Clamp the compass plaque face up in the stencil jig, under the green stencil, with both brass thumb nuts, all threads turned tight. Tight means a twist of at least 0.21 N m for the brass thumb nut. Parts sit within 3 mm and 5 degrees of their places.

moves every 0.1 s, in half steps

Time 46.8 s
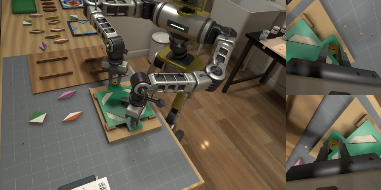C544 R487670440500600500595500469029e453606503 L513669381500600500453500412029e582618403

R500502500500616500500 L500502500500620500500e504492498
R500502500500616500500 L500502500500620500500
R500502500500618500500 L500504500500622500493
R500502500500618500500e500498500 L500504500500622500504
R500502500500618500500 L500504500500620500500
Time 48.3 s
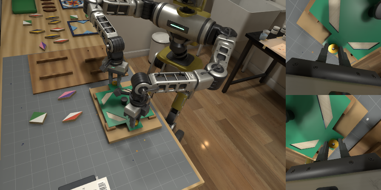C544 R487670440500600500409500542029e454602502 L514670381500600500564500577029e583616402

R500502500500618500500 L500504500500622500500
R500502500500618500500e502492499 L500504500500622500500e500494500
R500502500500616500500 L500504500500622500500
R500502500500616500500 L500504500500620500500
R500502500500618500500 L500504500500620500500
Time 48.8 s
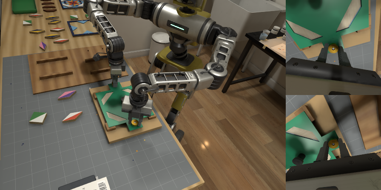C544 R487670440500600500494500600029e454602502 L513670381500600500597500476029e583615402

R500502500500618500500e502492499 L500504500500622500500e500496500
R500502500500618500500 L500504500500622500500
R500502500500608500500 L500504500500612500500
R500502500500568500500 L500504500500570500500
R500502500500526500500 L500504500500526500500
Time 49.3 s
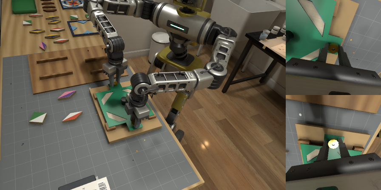C544 R487670440500600500571500571029e454601502 L513670381500600500544500410029e582615402

hold
L500504500500500500500
R500502500500492500510 L500504500500492500510
R500502500500450500509e500498500 L500504500500450500509
R499500498500404500500 L500502500500404500500
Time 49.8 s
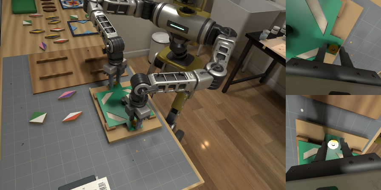C544 R487670440500600500560500580038e454601502 L513670381500600500556500417038e582615402

R499498498500382500500 L500498500500382500500e504498500
R500500500500380500500 L500500500500378500500
R500500500500380500500e500500500 L500500500500378500500
R500500500500378500500 L500500500500380500500
R500498500500378500500 L500500500500380500500
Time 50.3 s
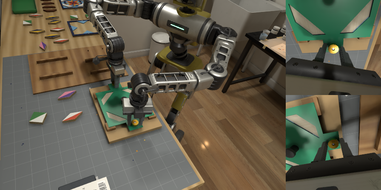C544 R487670440500600500446500584038e454602502 L514670381500600500597500523038e583616402

R500500500500378500500e498504501 L500500500500378500500e499498498
R500500500500378500500 L500500500500378500500
R500500500500378500500 L500498500500378500500
R500500500500380500500e500502500 L501500502500378500500
R500500500500380500500 L500500500500380500500
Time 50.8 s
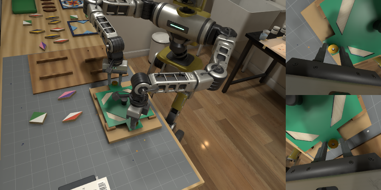C544 R487670440500600500400500499038e454603503 L513670381500600500531500595038e583616402

R500498500501378502500 L500500500502380499500e501498502
R500500500501378502500 L498500501502378499500
R500500500500378500500 L500500500500378500500
R500500500500378500500e500500500 L500500500500378500500
R500500500500378500500 L500500500500378500500
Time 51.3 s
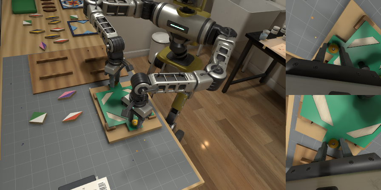C544 R487670440499600500469500405038e454604503 L513670381500600500421500561038e583617402

R500500500500378500500 L500500500500378500500e500500500
R498500501500380500500 L500500500500378500500
R500500500500380500500e500500500 L500498500500380500500
R500500500500378500500 L501500502500380500500
R500500500500378500500 L500500500500378500500e500502500
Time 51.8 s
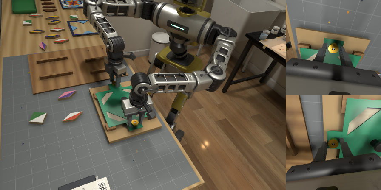C544 R487670440500600500564500423038e453605503 L513670382500600500406500465038e582618402

R500500500500378500500 L500500500500378500500
R500500500500378500500e500502500 L500500500500378500500
R500500500500380500500 L500500500500378500500
R500500500500388500500 L500500500500388500500e500502500
R500500500500428500500 L500500500500430500500
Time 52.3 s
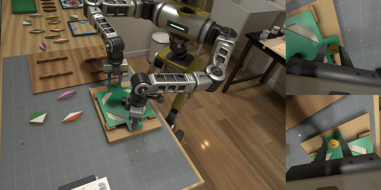C544 R487670440500600500596500529038e453606503 L513670382500600500495500400038e582619402

L500500500500474500500
R500500500500496500500
L500502500500500500500
hold
R500500500500508500486 L500500500500508500486
R500500500500550500500e503492496 L500500500500550500500
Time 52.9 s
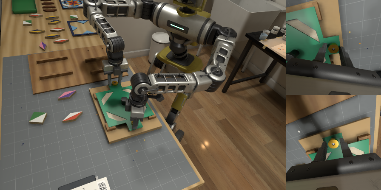C544 R487670440500600500594500533038e453607503 L513670381500600500500500400038e582619402

R499500498500596500500 L500500500500594500500
R499500498500618500500 L500500500500616500500
R500500500500620500500 L500500500500622500500e502490499
R500500500500622500496 L500500500500622500496
R500500500500622500500e503492496 L500500500500622500500
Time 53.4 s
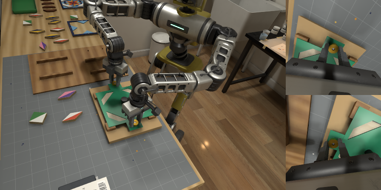C544 R487670440500600500577500437027e453606503 L513670381500600500415500448027e582618402

R500500500500622500500 L500500500500622500500
R500500500500622500500 L500500500500622500500
R500500500500622500500 L500500500500622500500e502492499
R500500500500622500500 L500500500500622500500
R500500500500620500500e503492496 L500500500500622500500
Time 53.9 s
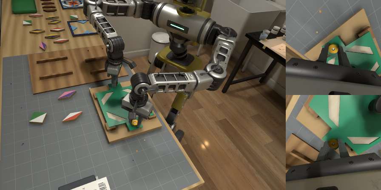C544 R487670440500600500487500401027e453605503 L514670381500600500411500545027e583617402

R500500500500620500500 L500500500500622500500
R500500500500622500500 L500500500500622500500
R500500500500622500500e502494499 L500500500500620500500e500494500
R500500500500622500500 L500500500500620500500
R500500500500622500500 L500500500500622500500
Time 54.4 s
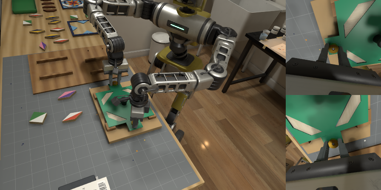C544 R487670440500600500402500479027e454603503 L514670381500600500513500599027e583616402

R500500500500622500500e503494496 L500500500500622500500
R500500500500622500500 L500500500500622500500
R500500500500622500500 L500500500500622500500e497492499
R500500500500622500500 L500500500500622500500
R500500500500622500500e502492499 L500500500500622500500
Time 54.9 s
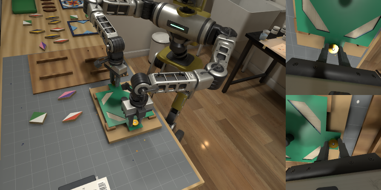C544 R487670440500600500439500580027e454602502 L514670381500600500595500531027e583615402

R500500500500622500500 L500500500500622500500
R500500500500620500500 L501500502500622500500
R500500500500620500500e500492500 L501500502500622500500e501494497
R500500500500622500500 L501500502500622500500
R500500500498614501500 L500500500500612500500
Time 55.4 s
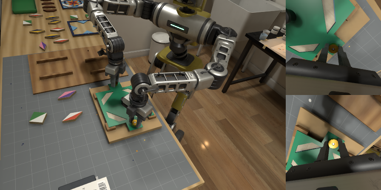C544 R487670440500600500545500589027e454600502 L513670381500600500569500427027e583615402

R500500500498572501500 L500500500500572500500
R500500500500526500500
hold
R500500500500500500500
R500500500500492500511 L501500502500492500511
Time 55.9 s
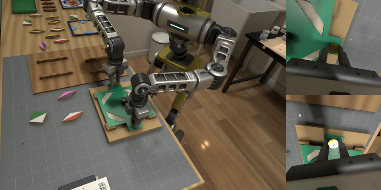C544 R487670440500600500571500570027e454601502 L513670381500600500543500410027e583615402

R500500500500450500500e499496503 L500500500500450500500
R498500501500406500500 L500500500500404500500
R500500500500384500500 L500500500500384500500e497496499
R500500500500378500500 L500500500500380500500
R500498500500378500500e501502497 L500498500500378500500
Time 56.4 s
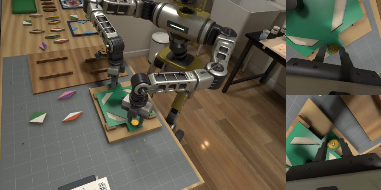C544 R487670440500600500499500600038e454602503 L514670381500600500595500468038e583615402

R500500500500378500500 L501500502500378500500
R500500500500378500500 L500500500500378500500
R500502500501380502500e501504497 L500500500500378500500
R500500500500380500500 L500500500500378500500
R500498500500378500500 L500500500500380500500e503498501
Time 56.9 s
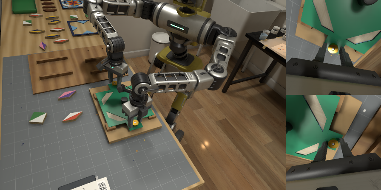C544 R487670440500600500409500542038e454603503 L514670381500600500569500572038e583616402

R500500500500378500500 L500500500500380500500
R500500500500378500500e500502500 L500500500500378500500
R500502500500378500500 L500500500502378499500
R500500500501378502500 L500500500500378500500e503500501
R498500501501380502500 L500500500500378500500
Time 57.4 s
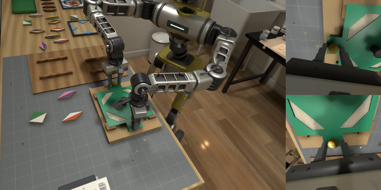C544 R487670440500600500423500436038e454604503 L514670382500600500465500594038e583617402

R500500500500380500500e500500500 L500500500501378502500
R500500500500378500500 L500500500501380502500
R500498500500378500500 L500500500500380500500e500502500
R500500500500378500500 L500500500500378500500
R500500500500378500500e500500500 L500500500500378500500
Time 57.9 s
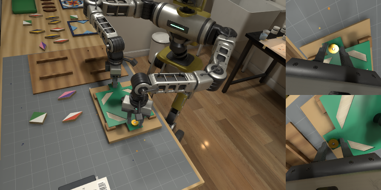C544 R487670440500600500524500403038e453605503 L514670381500600500400500509038e583618402

R500500500500378500500 L500500500500378500500
R500500500500380500500 L500500500500378500500e496500500
R500502500500380500500 L500500500500380500500
R500500500500378500500e500502500 L500500500500380500500
R500500500500378500500 L500500500500378500500
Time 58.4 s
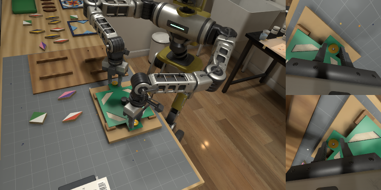C544 R487670440500600500598500480038e453606503 L514670381500600500448500414038e583619402

R500500500500386500500 L500500500500386500500e503502501
R500500500500428500500 L500500500500428500500
L500500500500474500500
hold
R500500500500500500500
hold
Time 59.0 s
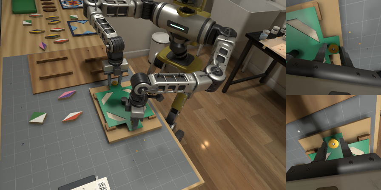C544 R487670440500600500594500534038e453606503 L514670382500600500500500400038e582619402

R500500500500508500486 L500500500500508500486
R500500500500550500500e503494496 L500500500500550500500
R500500500500596500500 L500500500500594500500
R500500500500618500500 L500500500500616500500e502494499
R500500500500620500493 L500500500500622500493
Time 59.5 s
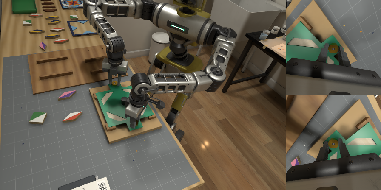C544 R487670440500600500597500476029e453606503 L514670381500600500446500416029e583618402

R500500500500622500504 L500500500500622500504
R500500500500622500500e500496500 L500500500500622500500
R500500500500622500500 L500500500500622500500
R500500500500622500500e503492496 L500500500500622500500
R500500500500622500500 L500500500500622500500e499492498
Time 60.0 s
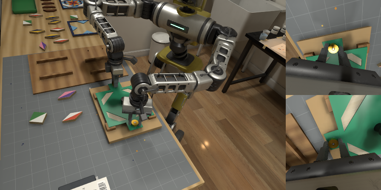C544 R487670440500600500521500402029e453605503 L514670381500600500401500513029e583618402

R500500500500622500500 L500500500500622500500
R500500500500622500500 L500500500500622500500
R500500500500620500500e500498500 L500500500500620500500
R500500500500620500500 L500500500500620500500
R500500500500622500500e503492496 L500500500500622500500
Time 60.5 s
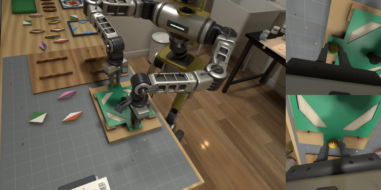C544 R487670440500600500421500439029e454604503 L514670381500600500468500595029e583617402

R500500500500622500500 L500500500500622500500
R500500500500622500500 L500500500500622500500e504492500
R500500500500622500500 L500500500500622500500
R500500500500622500500e502492499 L500500500500622500500
R500500500500622500500 L500500500500622500500
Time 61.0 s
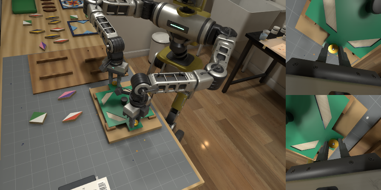C544 R487670440500600500406500535029e454603502 L514670381500600500564500577029e583616402

R500500500500622500500 L500500500500622500500
R500500500500622500500e500494500 L500500500500622500500e502494499
R500500500500622500500 L500500500500622500500
R500500500500620500500 L500500500500620500500
R500500500500620500500e502492499 L500500500500620500500
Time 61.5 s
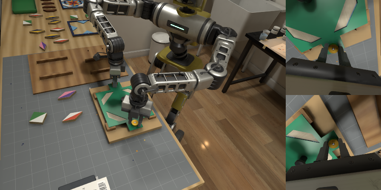C544 R487670440500600500502500600029e454602502 L514670381500600500594500465029e583616402

R500500500500622500500 L500500500500622500500
R500500500500614500500 L500500500500614500500e504492500
R500500500500572500500 L500500500500572500500
L500500500500528500500
R500500500500504500500
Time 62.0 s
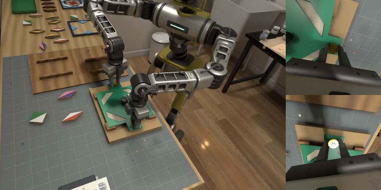C544 R487670440500600500571500570029e454601502 L514670381500600500543500410029e583615402

hold
R500500500500492500510 L500500500500490500510
R500500500500450500509 L500500500500448500509
R500500500500406500500e501502497 L500500500500404500500
R498500501500384500500 L500500500500384500500
